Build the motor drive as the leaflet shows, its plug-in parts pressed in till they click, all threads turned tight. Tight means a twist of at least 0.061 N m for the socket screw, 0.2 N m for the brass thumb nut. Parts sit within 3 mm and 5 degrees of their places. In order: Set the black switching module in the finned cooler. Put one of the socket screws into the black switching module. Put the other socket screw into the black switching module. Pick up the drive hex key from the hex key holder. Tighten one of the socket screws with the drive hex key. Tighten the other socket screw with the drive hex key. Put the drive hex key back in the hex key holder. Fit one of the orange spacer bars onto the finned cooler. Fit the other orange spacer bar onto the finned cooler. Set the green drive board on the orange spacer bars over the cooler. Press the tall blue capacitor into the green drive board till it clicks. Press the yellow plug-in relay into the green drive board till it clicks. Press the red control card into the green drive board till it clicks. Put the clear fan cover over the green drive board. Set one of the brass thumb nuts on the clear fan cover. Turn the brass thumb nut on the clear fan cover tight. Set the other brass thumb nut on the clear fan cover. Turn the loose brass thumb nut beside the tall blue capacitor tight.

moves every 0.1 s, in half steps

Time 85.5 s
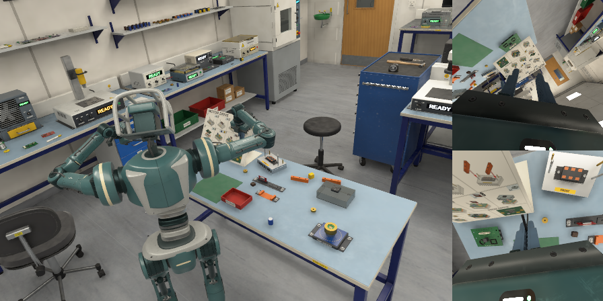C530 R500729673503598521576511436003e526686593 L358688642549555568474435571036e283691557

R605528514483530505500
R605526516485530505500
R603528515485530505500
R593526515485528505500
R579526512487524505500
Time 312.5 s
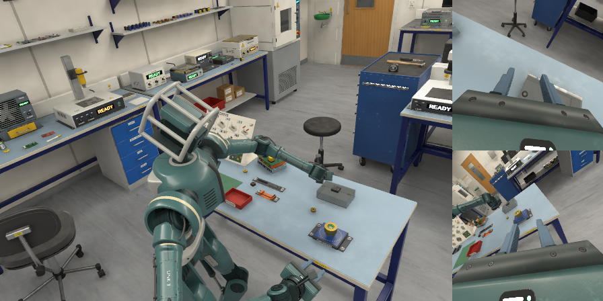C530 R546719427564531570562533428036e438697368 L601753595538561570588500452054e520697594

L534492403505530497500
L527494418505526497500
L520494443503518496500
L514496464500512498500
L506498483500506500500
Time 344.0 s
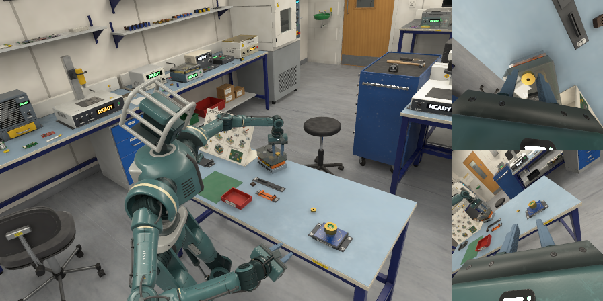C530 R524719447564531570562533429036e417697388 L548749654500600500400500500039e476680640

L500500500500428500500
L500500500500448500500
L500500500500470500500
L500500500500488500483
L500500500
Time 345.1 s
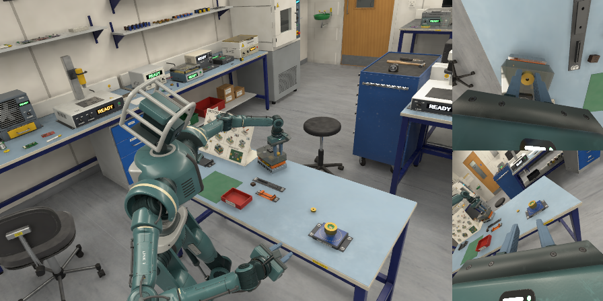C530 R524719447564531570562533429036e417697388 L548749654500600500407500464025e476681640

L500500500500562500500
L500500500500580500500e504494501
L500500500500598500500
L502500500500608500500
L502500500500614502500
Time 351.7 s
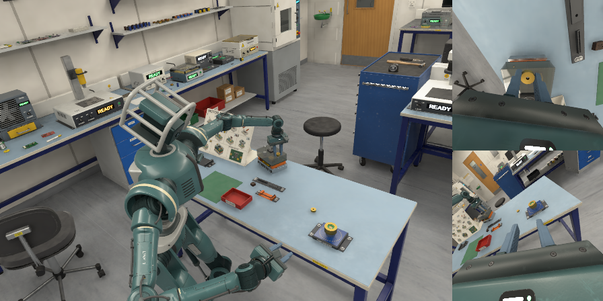C530 R524719447564531570562533429036e417697388 L548749654500600500402500478026e476680640

L500500500500518500500
L500500500500538500500
L500500500500560500500
L500500500498576500500
L500500500498592502500
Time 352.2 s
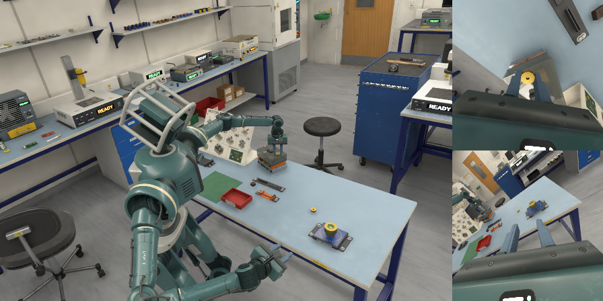C530 R524719447564531570562533429036e417697388 L548749654500600500401500517026e476680640

L500500500500604502500
L500500500500610500500
L500500500500612500500e502494500
L500500500500612500500
L500500502500612502500
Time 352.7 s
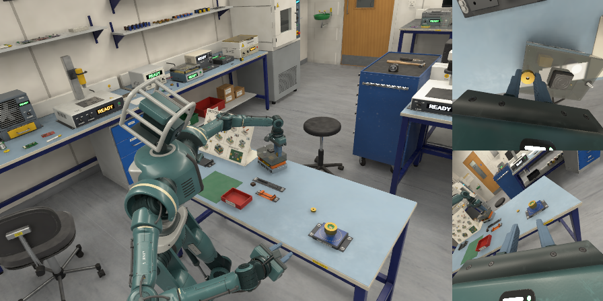C530 R524719447564531570562533429036e417697388 L548749654500600500467500595026e476680640

L500500502500612502500
L500500502500612500500
L500500502498612500500
L500500502500612500500
L500500502500612500500
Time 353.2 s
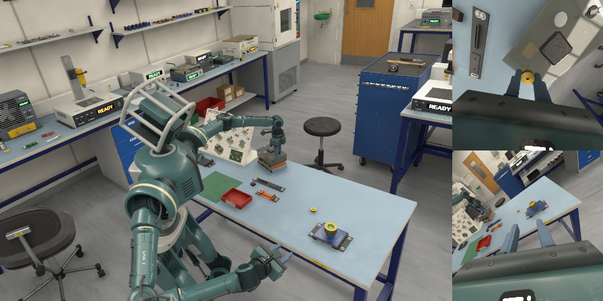C530 R524719447564531570562533429036e417697388 L548749654500600500562500578025e476681640

L500500502500612500500
L500500502500612502500e502494498
L500500500500612500500
L500500500500612500500
L500500500500612502500
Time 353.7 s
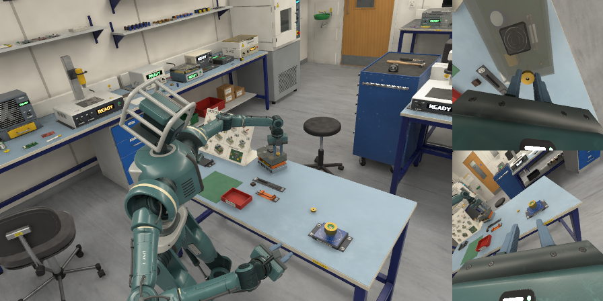C530 R524719447564531570562533429036e417697388 L548749654501600500599500490025e476680640

L500500500500612502500
L500500500500610502500
L500500500500600502500
L500500500500588502500
L500500500500570502500
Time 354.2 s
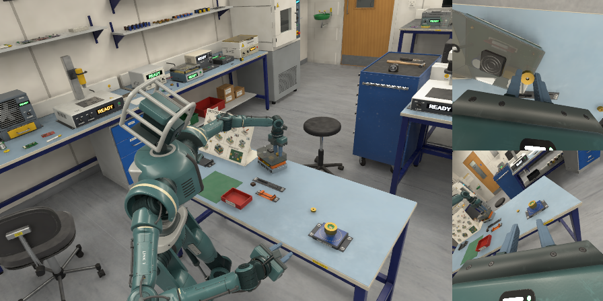C530 R524719447564531570562533429036e417697388 L548749654500600500561500421025e476681640

L500500500500550500500
L500500502500528500500
L500500502500510500514
hold
L500500500
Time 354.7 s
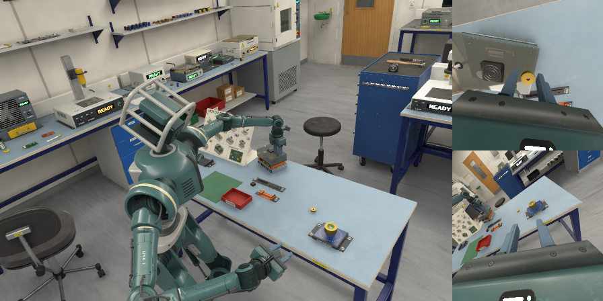C530 R524719447564531570562533429036e417697388 L548750654500600500540500408037e476681640

hold
L500500498500498500500
L500500500500482500500
L500500500500464500500
L500500500500442500500e500492500
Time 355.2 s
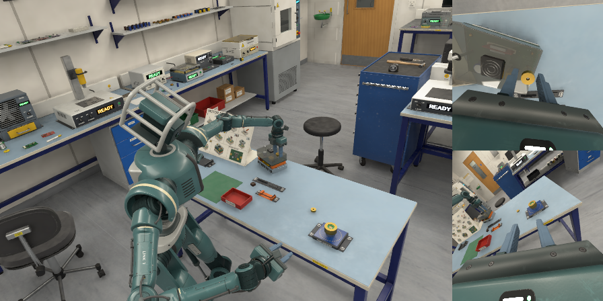C530 R524719447564531570562533429036e417697388 L548750654500600500555500417039e476681640

L500500500500424500500
L500498500500406500500
L498500500500396500500
L500500500502390500500
L500500500502388500500
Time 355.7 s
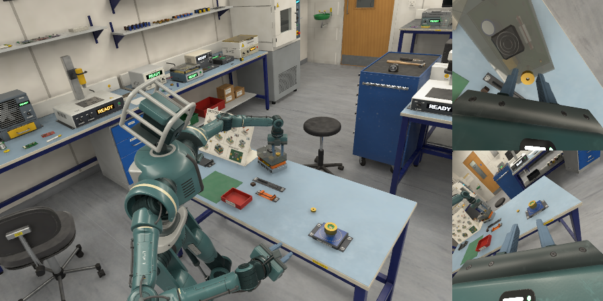C530 R524719447564531570562533429036e417697388 L548749654500600500600500490039e476680640

L500500498500388498500
L500500500500388498500
L500500502500388500500
L500500500500388500500e506494499
L500500500502390500500
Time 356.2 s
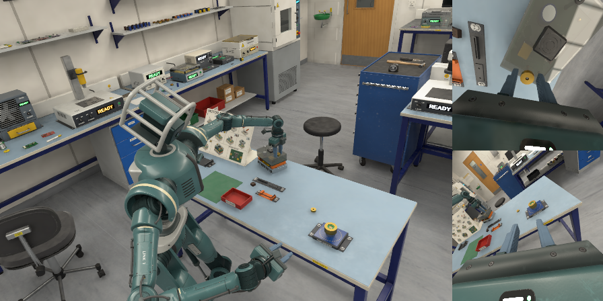C530 R524719447564531570562533429036e417697388 L548749654500600500562500578039e476681640

L500500500502390500500
L500502500500388500500
L500500500500388498500
L500500500500388498500
L500500500500388500500
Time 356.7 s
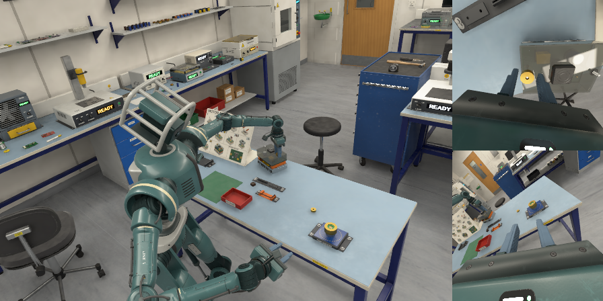C530 R524719447564531570562533429036e417697388 L548749654501600500477500597039e476680640

L500500500500388500500
L500500500500388500500
L500500500502388500500e498494500
L500500500502390500500
L500498500500400498500
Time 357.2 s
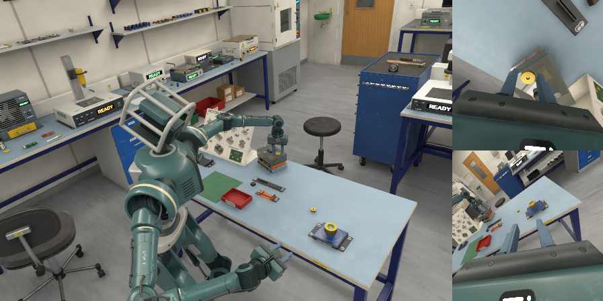C530 R524719447564531570562533429036e417697388 L548749654500600500403500525039e476680639

L498500500500412500500
L500500500500430500500
L502500498500450500500
L500500500500472500500
L500500500500490500483
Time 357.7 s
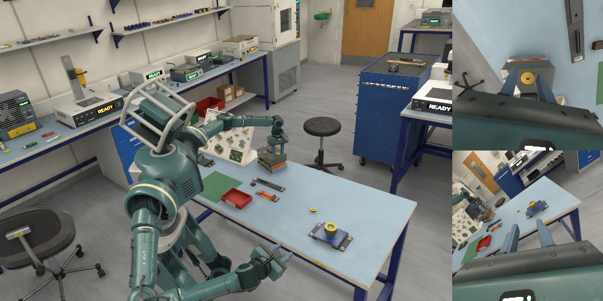C530 R524719447564531570562533429036e417697388 L548749654500600500402500479039e476681639

hold
hold
L500500500
hold
L500500500500500500494
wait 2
L500500500500518500500
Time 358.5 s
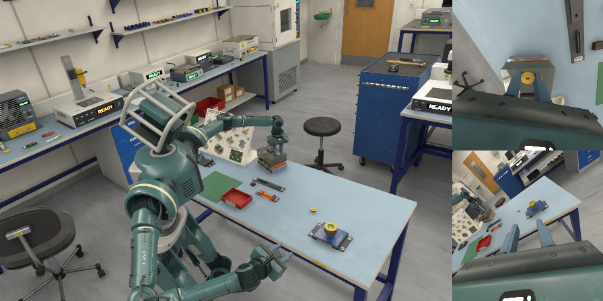C530 R524719447564531570562533429036e417697388 L548749654500600500402500478026e476681639

L500500500500538500500
L500500500500560500500
L500500500500576500500
L500500500500592500500
L500500500498604500500
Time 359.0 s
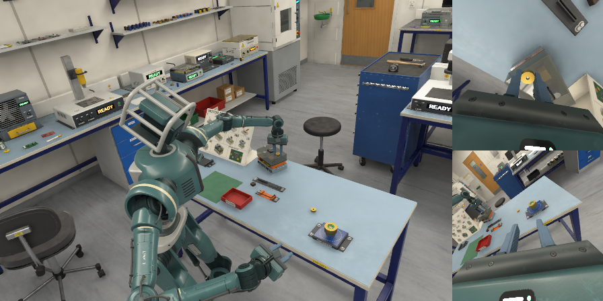C530 R524719447564531570562533429036e417697388 L548749654500600500409500542026e476681640

L500500500498610500500e502494500
L500500500500612502500
L500500500500612500500
L498500500500612500500
L498500502500612502500
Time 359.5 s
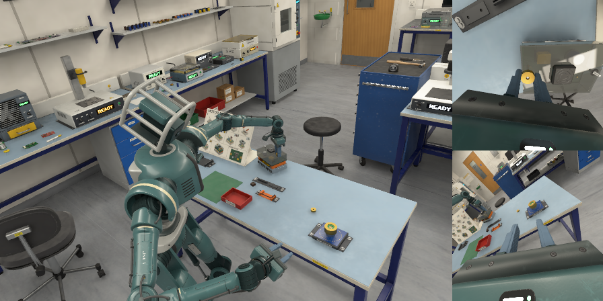C530 R524719447564531570562533429036e417697388 L548750654501600500477500597026e476680640

L498500502500612502500
L498500502500612502500
L500500502500612500500
L500500502500612502500
L500500502500612502500e504494499
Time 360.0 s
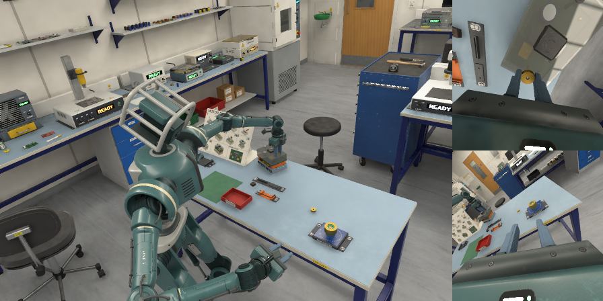C530 R524719447564531570562533429036e417697388 L548750654500600500570500572026e476681639

L500500502500612500500
L500500502498612500500
L500500500498612500500
L500500500500612500500
L500500500500612500500
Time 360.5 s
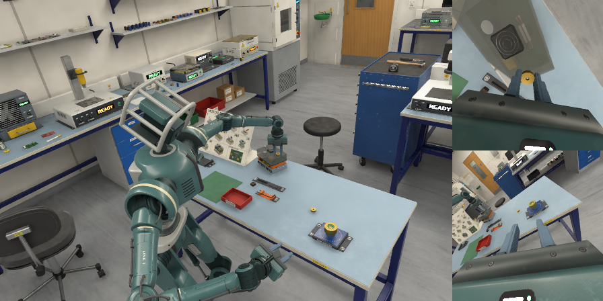C530 R524719447564531570562533429036e417697388 L548750654500600500598500480025e476681640

L500500500500610502500
L500500500500600502500
L500500500500588502500
L500500500500570500500
L500500500500552500500
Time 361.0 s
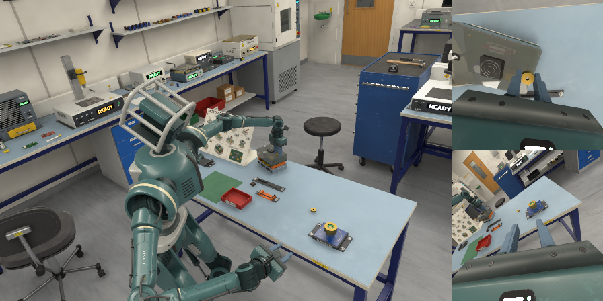C530 R524719447564531570562533429036e417697388 L548750654500600500551500414025e476681640

L500500502500528500500
L500500502500510500514
hold
hold
hold
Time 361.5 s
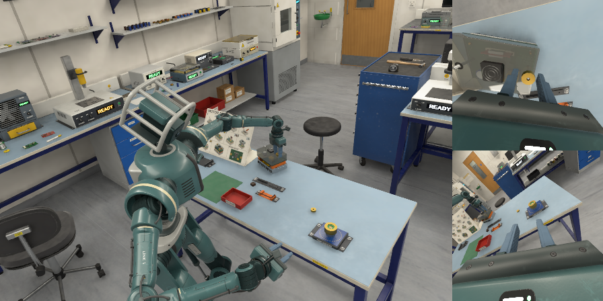C530 R524719447564531570562533429036e417697388 L548750654500600500540500408039e476681640

L500500498500496500500
L500500498500482500500e502492500
L500500500500464500500
L500498500500442500500
L498500500500424500500
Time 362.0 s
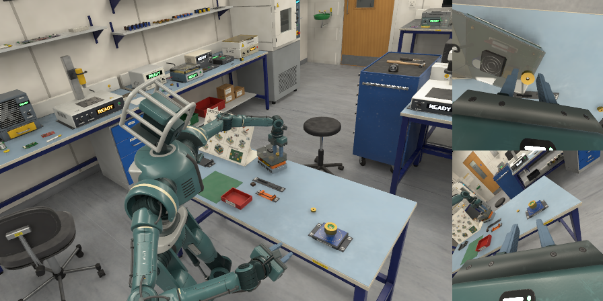C530 R524719447564531570562533429036e417697388 L548750654500600500566500425039e476680640

L500500500500408500500
L500500500500396500500
L500500500500390500500
L500500500502388500500
L500500500502388500500
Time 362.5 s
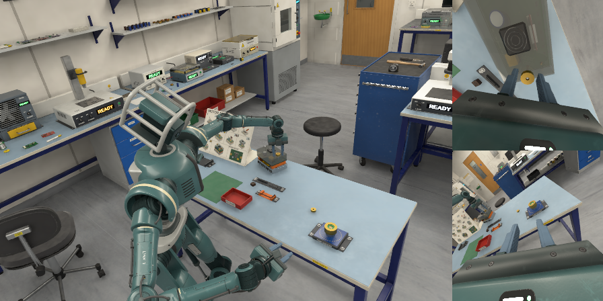C530 R524719447564531570562533429036e417697388 L548750654500600500600500510039e476681639

L500500500500388498500
L500500500500388498500e500494502
L500500500500388500500
L500500500500388500500
L500502500502388500500
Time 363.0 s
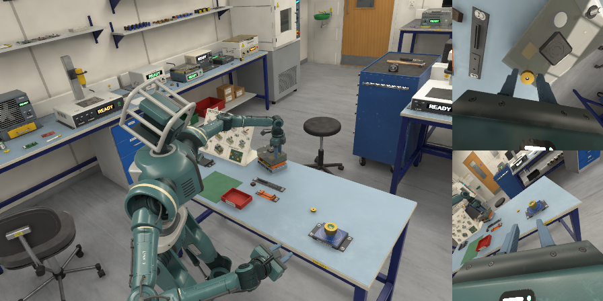C530 R524719447564531570562533429036e417697388 L548750654500600500554500584039e476680640

L500500500502388500500
L500500498500388500500
L500500500500388500500
L500500500500388498500e500494502
L500500500502390498500
